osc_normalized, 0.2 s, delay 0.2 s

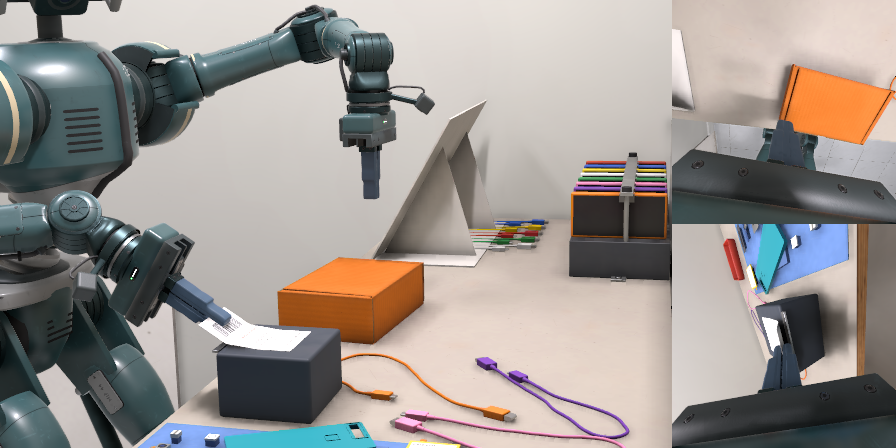R 505 -313 96, 84 12 -53, -52 -8 -85, 0. L 501 152 173, 0 -1 -100, 5 -100 1, 0. Base. Camera 1143 -1318 432, -42 89 -19, 90 43 -3

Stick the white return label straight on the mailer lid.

[-0.108, -0.008, 0.158, -0.007, 0.005, 0.035, 1.00, 0.000, 0.000, 0.000, 0.000, 0.000, 0.000, 1.00, 0.000, 0.000, 0.000]
